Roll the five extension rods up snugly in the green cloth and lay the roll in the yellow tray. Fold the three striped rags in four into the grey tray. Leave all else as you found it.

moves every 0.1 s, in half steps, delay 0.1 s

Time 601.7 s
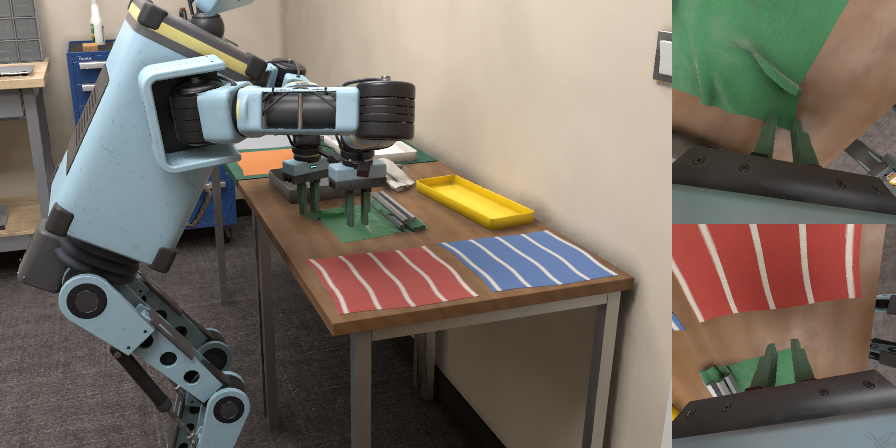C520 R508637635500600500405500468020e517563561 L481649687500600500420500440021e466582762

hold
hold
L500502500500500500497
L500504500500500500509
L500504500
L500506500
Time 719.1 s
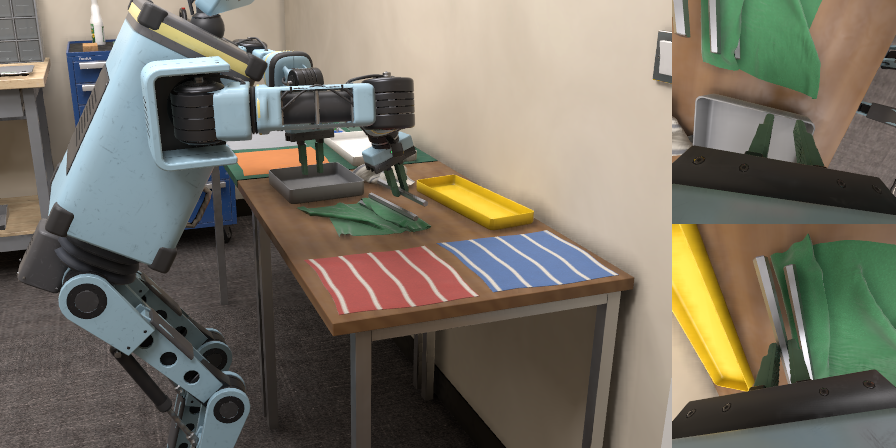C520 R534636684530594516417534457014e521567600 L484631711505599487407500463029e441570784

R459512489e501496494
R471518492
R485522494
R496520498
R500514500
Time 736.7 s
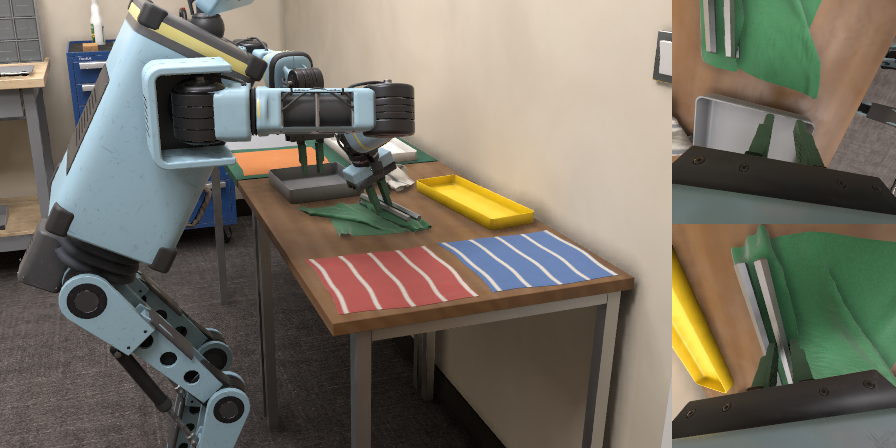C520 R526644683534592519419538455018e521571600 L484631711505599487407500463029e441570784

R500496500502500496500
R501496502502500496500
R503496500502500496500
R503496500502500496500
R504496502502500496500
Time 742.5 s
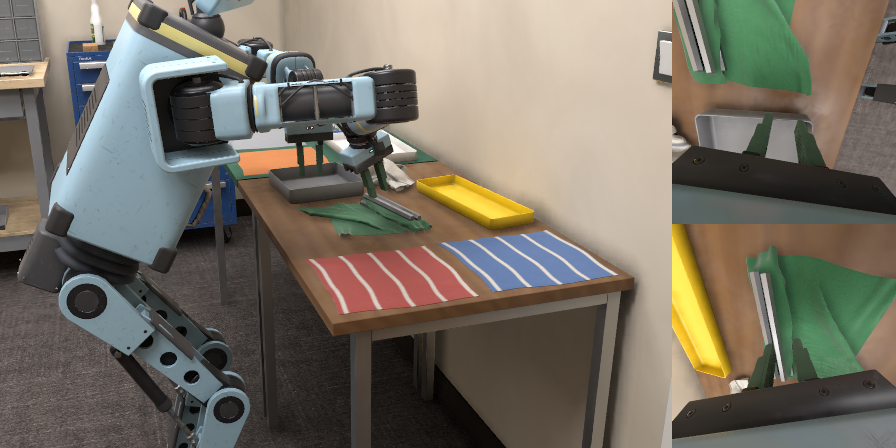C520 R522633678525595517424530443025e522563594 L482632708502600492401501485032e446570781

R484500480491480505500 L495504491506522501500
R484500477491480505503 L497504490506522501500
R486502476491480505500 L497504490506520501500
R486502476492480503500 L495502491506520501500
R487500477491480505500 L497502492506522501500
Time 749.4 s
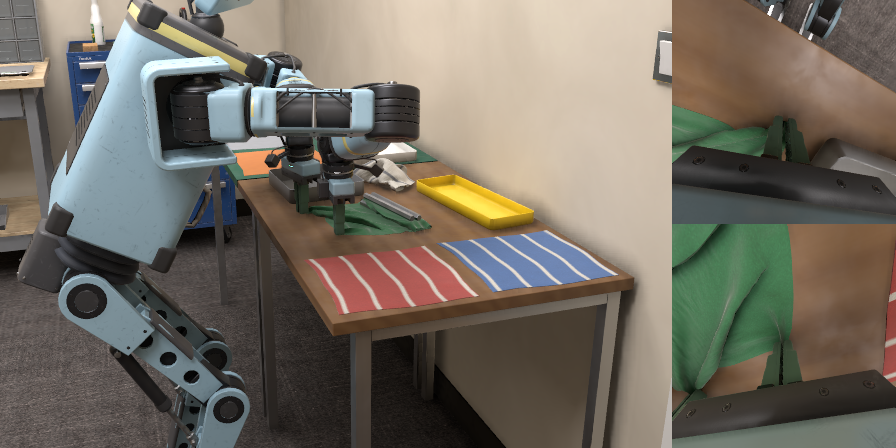C520 R499649655501600500519500402002e522569585 L477650691501600500450500587007e464578765

R500504500 L500506500
hold
R500506500
hold
hold
hold
hold
R502504499
hold
R500506500
hold
hold
hold
hold
R500504500 L500504500
hold
L500506500
R500506500
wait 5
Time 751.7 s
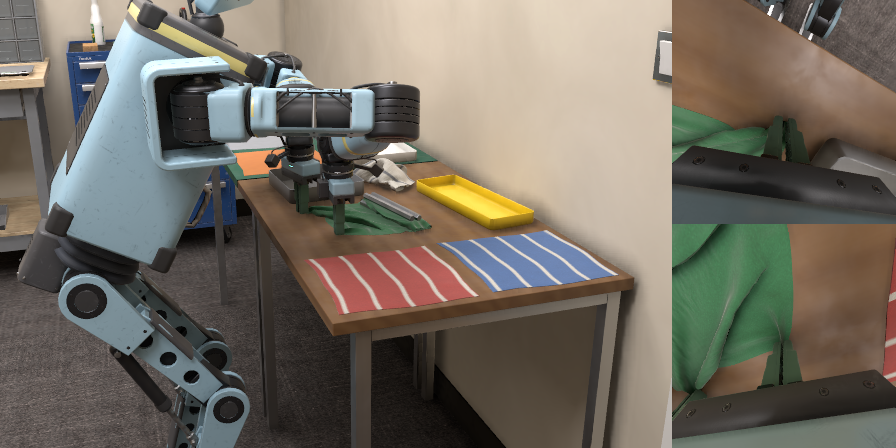C520 R500649655501600500519500402002e522569585 L477650691501600500450500587007e464578766

R500504500
hold
hold
R502506499
hold
hold
hold
hold
R500504500
hold
R500506500
hold
hold
hold
hold
R500504500
hold
L500504500
R500506500
L500506500
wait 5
R502504499 L500504500
R502502499498500501500
R503498498 L503500500498500501500
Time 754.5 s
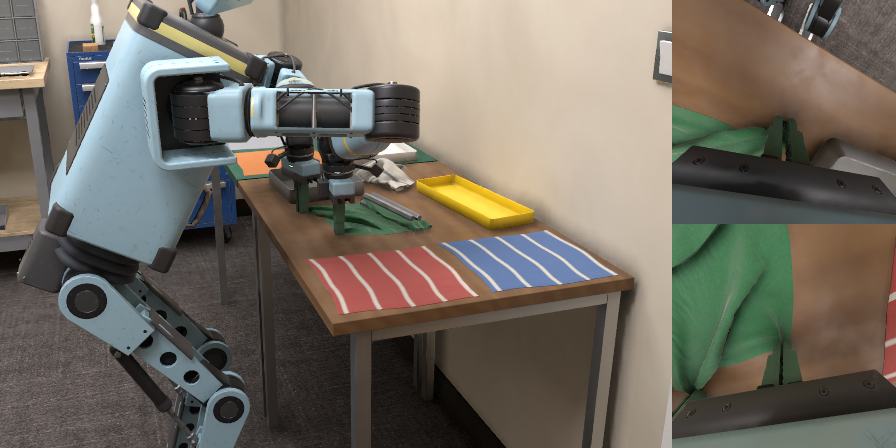C520 R500649655500600500519500402002e522569585 L477650691501600500450500587007e464578766

R503496498498498501500 L503498500
R503494498 L502496499
hold
R502498499 L500500500501500502495
hold
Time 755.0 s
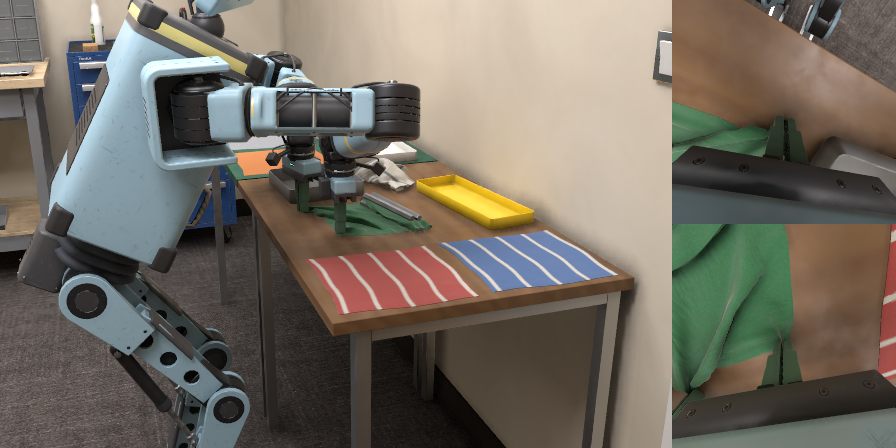C520 R500648654500600500520500402002e522568585 L477649691500600500450500587004e464578766

hold
hold
hold
hold
hold
hold
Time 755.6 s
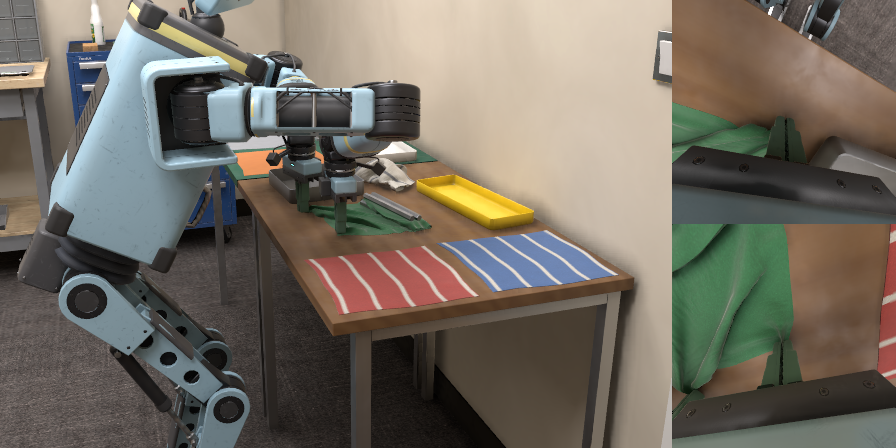C520 R500648654500600500520500402002e522568585 L478649691500600500450500587002e464578765

R499500498500498500500 L500500500
R500498497500496500500 L502498499
R503496498500494500500 L503496498500502500500
R505496496501492502500 L502496496
R505494493500492500500 L503496495
R504494492500492500500 L505494496
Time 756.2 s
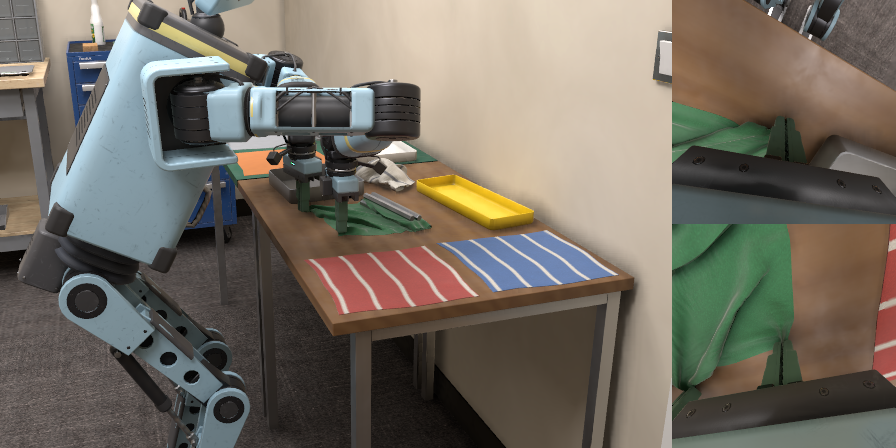C520 R501647653500600500525500403002e522567583 L478648690499600500451500587002e464577765

R505494493500490500500 L505494496
R505494493500490500500 L505494496
R505494493500490500500 L503494495499502498500
R505494493500490500500 L503494495
R505494493500490500500 L503494495
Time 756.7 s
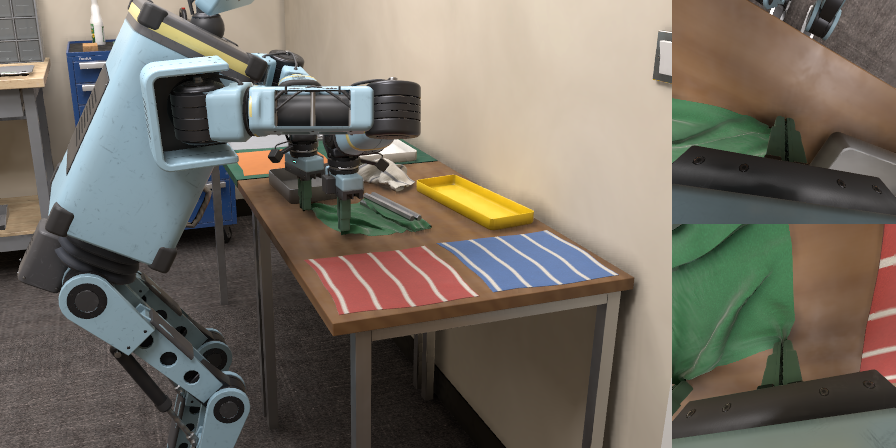C520 R502645651500600500534500406002e522566581 L479646689500600500452500588002e465577764

R504494492500490500500 L505494496
R504494492500490500500 L503494495
R505494493500490500500 L503494495
R503494495500492500500 L505494496500502500500
R503494495500492500500 L505494496
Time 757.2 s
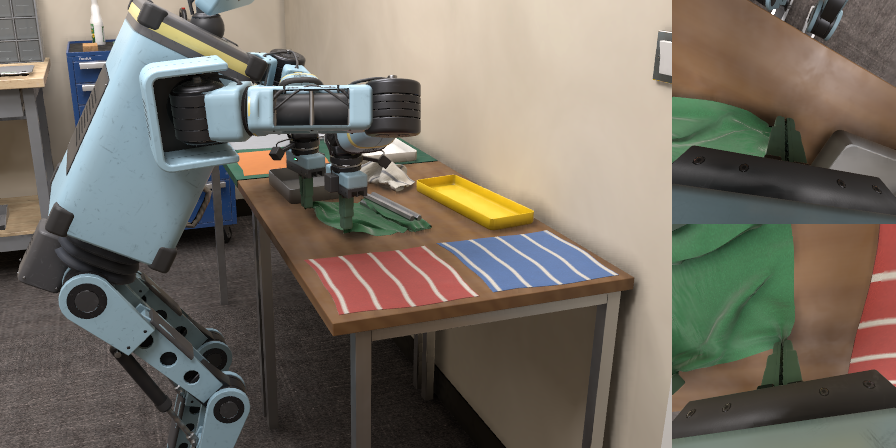C520 R503643649500600500542500409002e521565578 L480645688500600500452500588002e466576763

R505494493500490500500 L503494498
R505496493500492500500 L502496496
R505496496500494500500 L502496496
R503498498500496500500
R502498499
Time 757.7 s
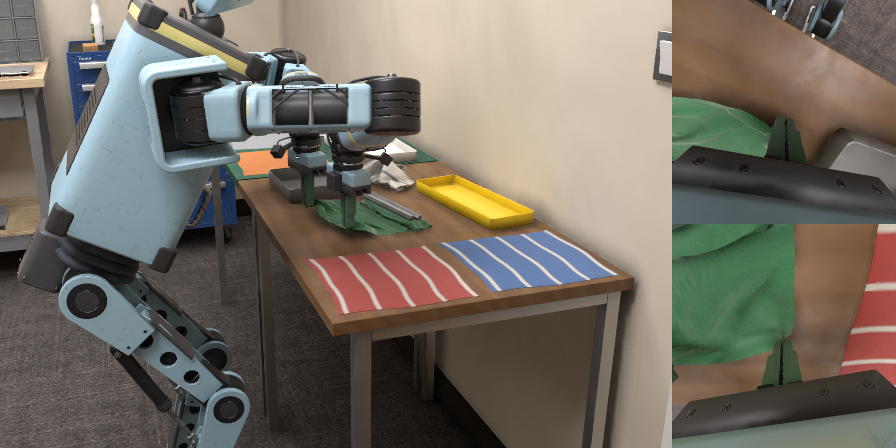C520 R505642648500600500548500412002e521564577 L481644687500600500452500588002e467575762

hold
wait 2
R499500498
R498500497
R498500494 L497500500
R497500492 L494500499
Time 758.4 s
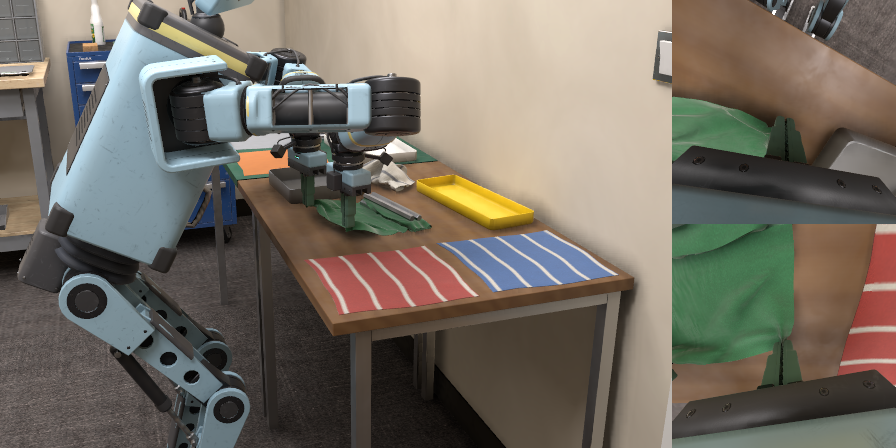C520 R504642647500600500548500412002e521564576 L481644687500600499452501588002e467575762

R495500491 L493500498
R495500491 L493500498
R495500491 L492500499
R495500491 L492500499
R495500491 L494500499
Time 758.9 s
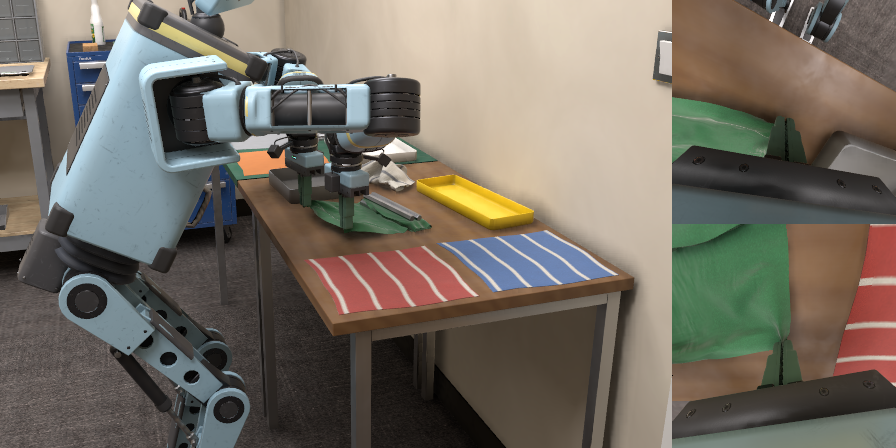C520 R503642645500600500548500412002e521564574 L479643687500600500452501588002e467575762

R497500492 L494500499
R498500494 L496500498501500502500
R499500496 L497500500
hold
R499500498
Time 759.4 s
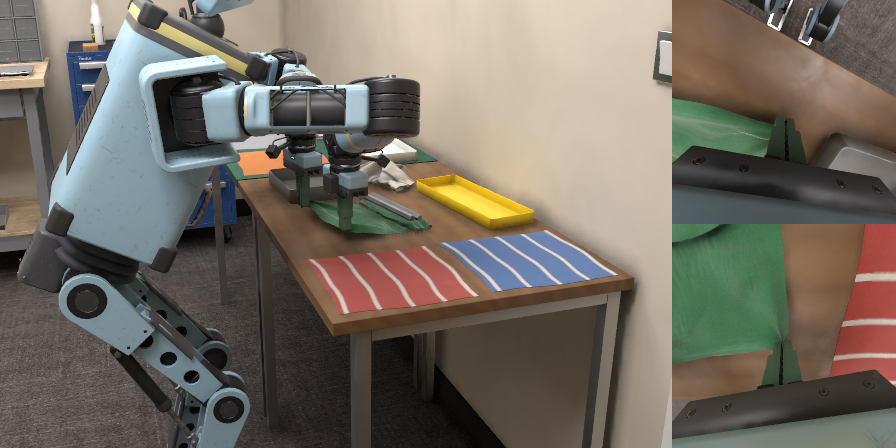C520 R503642644500600500548500412002e520564572 L478643687500600500452500588002e467575762

hold
hold
hold
hold
R504492502 L503492500
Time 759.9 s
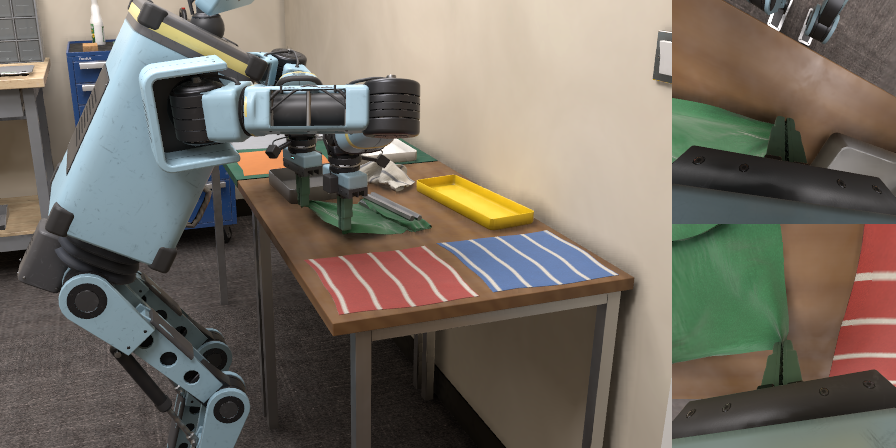C520 R502642644500600500548500412002e520564572 L478643687500600500452500588002e467575762

R507484505499500498500 L508484504
R511474507 L515474506
R513466507e498474501 L518466506
R519460508e498470497 L519460508
R521456511 L521456511
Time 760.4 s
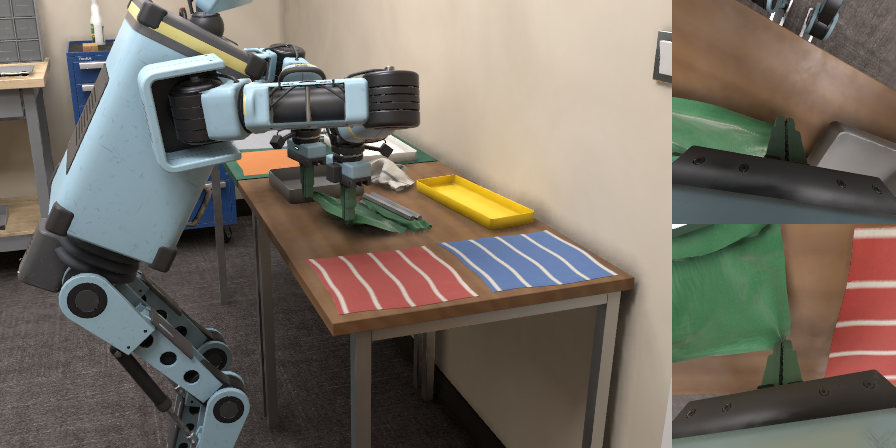C520 R506634645500600500548500412002e520559573 L482636688500600500452500588002e466570763

R525460513 L524458514
R530460515 L527460515
R531462517 L530462515
R534466517 L532464515502502499500
R536468517 L538466519
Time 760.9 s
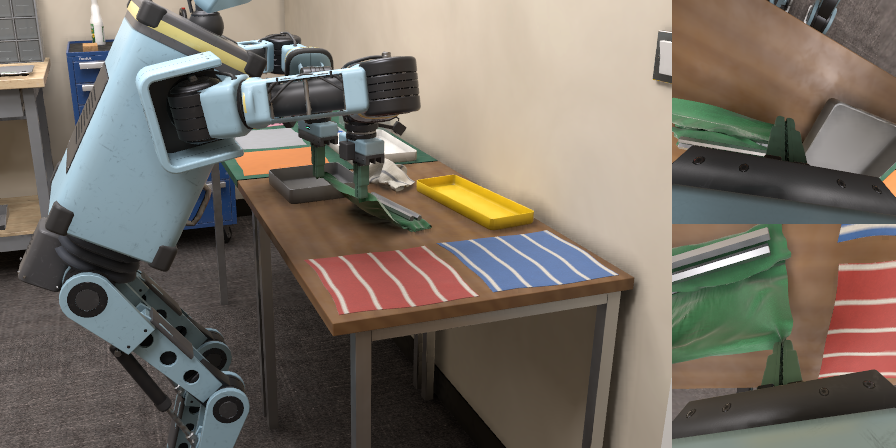C520 R513624649500600500548500412002e520554574 L489625692500600500453500588002e465564765

R538472519 L539472520
R540476522 L539476520
R543480522 L542478521
R543482522e500490520 L543482522
R544486521e502492522 L544486524e500490500
